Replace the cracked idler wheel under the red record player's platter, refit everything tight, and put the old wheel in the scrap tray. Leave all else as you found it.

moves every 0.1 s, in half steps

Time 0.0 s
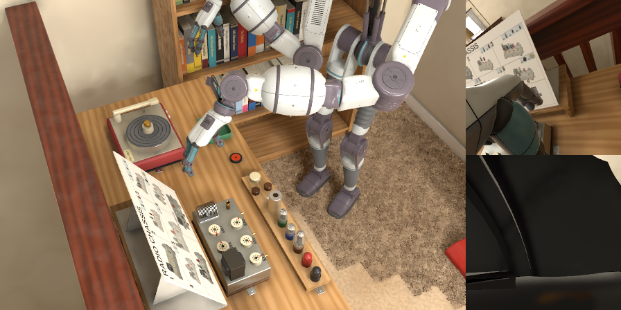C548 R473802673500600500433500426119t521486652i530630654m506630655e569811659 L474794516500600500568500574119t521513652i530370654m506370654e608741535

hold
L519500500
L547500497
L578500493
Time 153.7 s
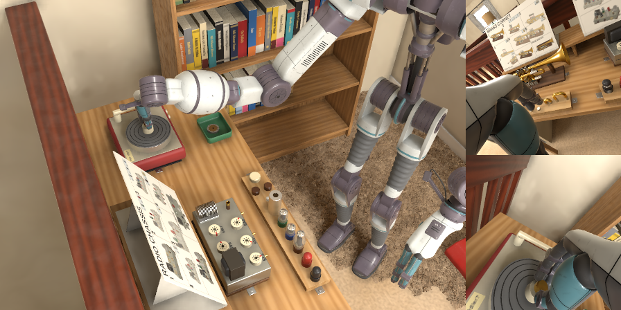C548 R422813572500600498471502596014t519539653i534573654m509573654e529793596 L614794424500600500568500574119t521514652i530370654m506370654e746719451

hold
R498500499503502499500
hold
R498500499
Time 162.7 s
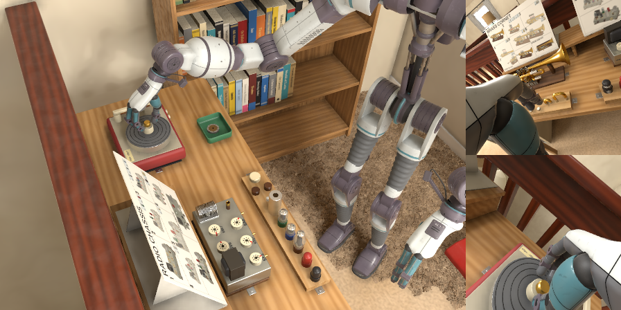C548 R423813571500600503422501437034t521532654i533585654m509586654e530794647 L614794425500600500568500574119t521514652i530370654m506370654e746719451

R497498501495394496500
R497498501495394496500e436440502
R499500502497392497500
R498498499499390496500
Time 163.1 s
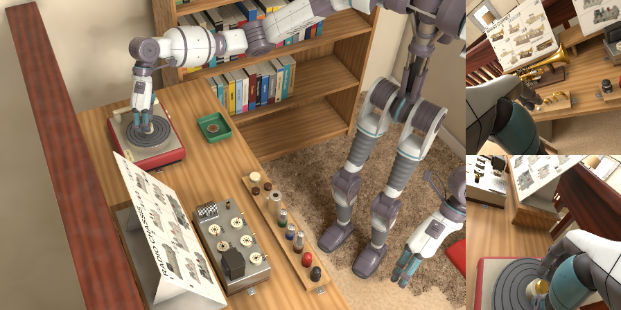C548 R423813572499600501479501402034t521532654i533585654m509586654e517781650 L614794425500600500568500574119t521514652i530370654m506370654e746719451

R497494501499392496500
R497494501499394496500
R499498502501394496500
R500496500501394496500
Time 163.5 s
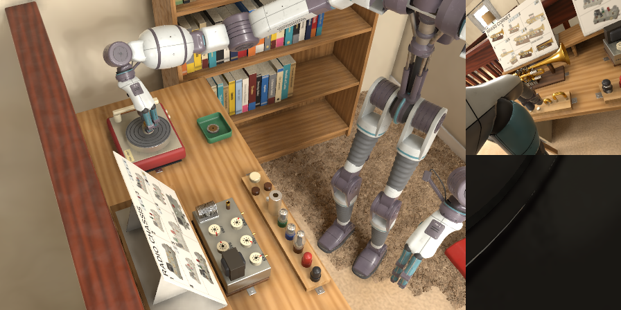C548 R422813572499600499562500421034t521532654i533585654m509586654e502765636 L614794425500600500568500574119t521514652i530370654m506370654e746719451

R500494500501420496500
R500492500503462497500
R500496500
hold
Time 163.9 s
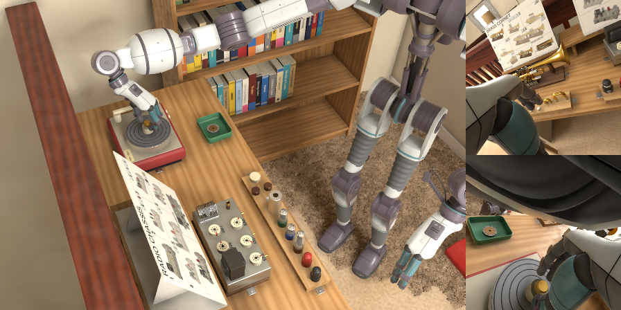C548 R422812571500600500586499448034t521532654i533585654m509586654e496757626 L614794424500600500568500574119t521514652i530370654m506370654e746719451

R500498500500500500500t500502499i500501500
Rt500505499i500497500m500497500
Rt500506500i500496500m500496500
Rt500503500m500496500
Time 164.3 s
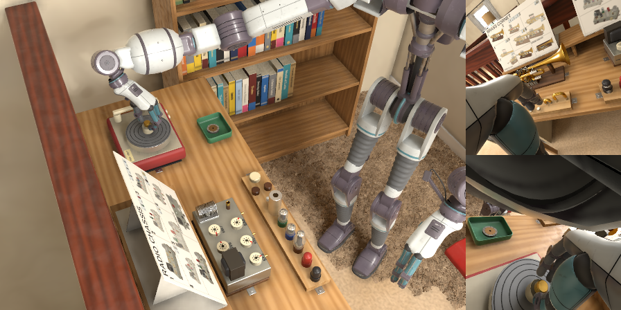C548 R422812571500600499586499448027t521536653i533583654m509583654e496757626 L614794425500600500568500574119t521514652i530370654m506370654e746719451

R500500500t500503500i500496500m500496500
Rt500499500i500496500m500496500
Ri500496500m500496500
Ri500496500m500496500
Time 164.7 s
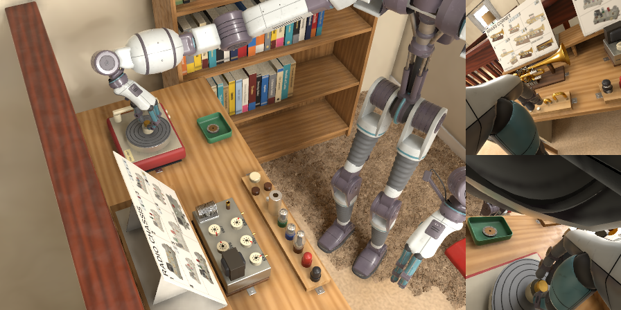C548 R422812571500600500586499448022t521536653i533579654m509579654e496757626 L614794425500600500568500574119t521514652i530370654m506370654e746719451

Ri500496500m500496500
Ri500496500m500496500
Ri500496500m500496500
Rt500502500i500500499m500500499
Rt501508499i499498499m500498499
Rt501514496i499495498m500495497
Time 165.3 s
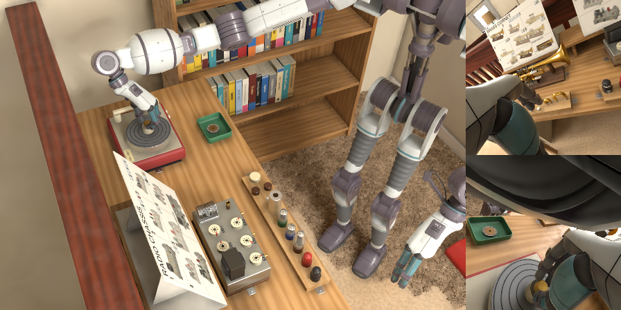C548 R422812571500600500586499448016t521538653i533574654m509574654e496757626 L614794425500600500568500574119t521514652i530370654m506370654e746719451

Rt501516495i499492498m499493497
R500500500500514500500t501514496
R500500500500534500500t501514496i499492497m500492497e511514544
R500502500500562500500e522526579
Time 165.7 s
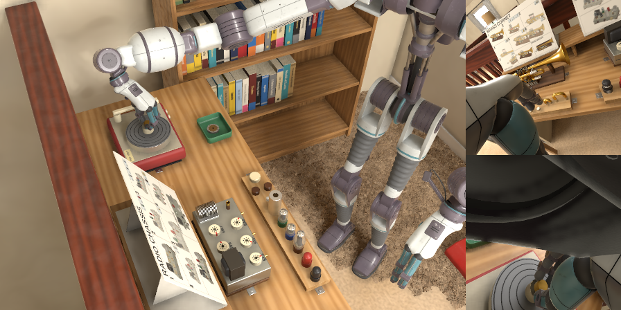C548 R422812571500600500576500435014t521539653i534573654m509573653e497758629 L614794424500600500568500574119t521514652i530370654m506370654e746719451

R500502500499586502500i498492498m500494498
R502504501497598501500
R502504501496602501500
R501504498496604501500e571564585
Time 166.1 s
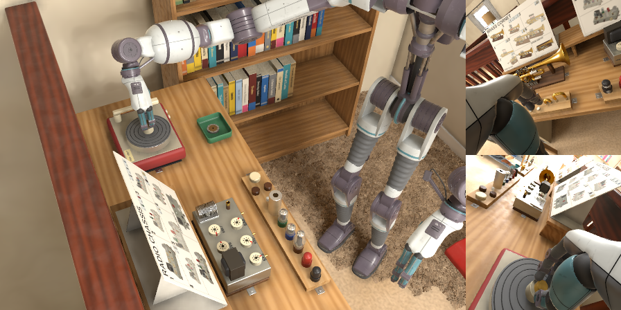C548 R422812572501600501525501403014t521539653i534573654m509573654e506768649 L614793425500600500568500574119t521514652i530370654m506370654e746719451

R501504498497604503500e582584544
R501504498497604503500e583586524
R500504500497602503500
R501504498499600502500e560560503
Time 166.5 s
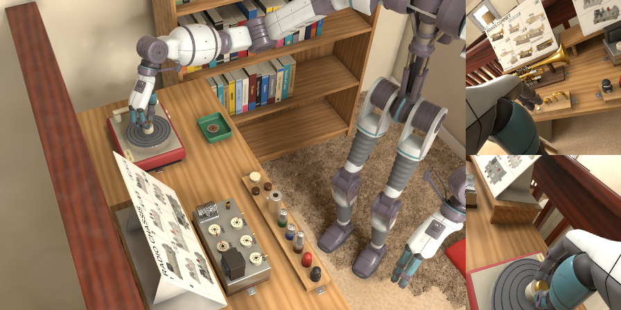C548 R422812572501600500445501417014t520538653i534573654m509572654e521783657 L614794425500600500568500574119t521514652i530370654m506370654e746719451

R501504498499600502500
R501504498501602503500
R501504498501606503500e541556427
R501504498501610503500
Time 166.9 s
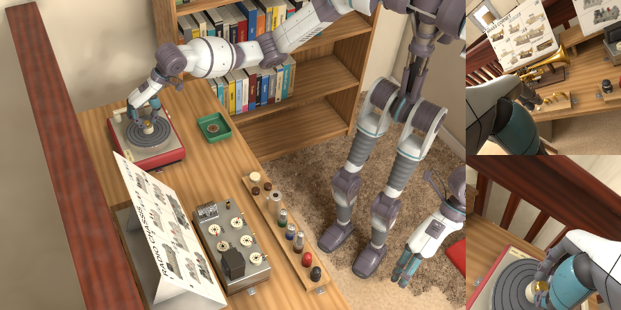C548 R422812572502600498403501476014t520538653i534572654m509573654e531794648 L614793425500600500568500574119t521514652i530370654m506370654e746719451

R501504498503612503500
R501504498504614501500t503515496
R501504498504614501500
R501504498504614499500e481486367
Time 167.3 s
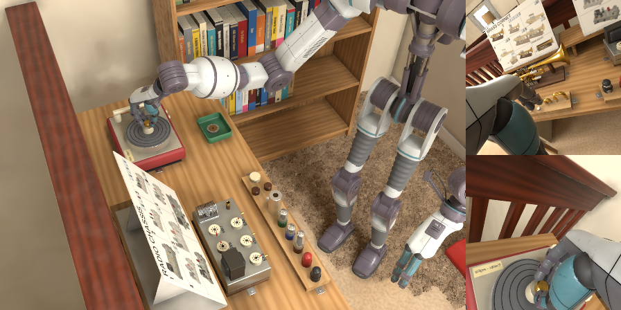C548 R422813572500600497416502555014t521538653i534573654m509572654e533800623 L614794425500600500568500574119t521514652i530370654m506370654e746719451

R501504498504614499500
R499502497504616499500
R501502498504590499500e481456373
R501502496505546497500
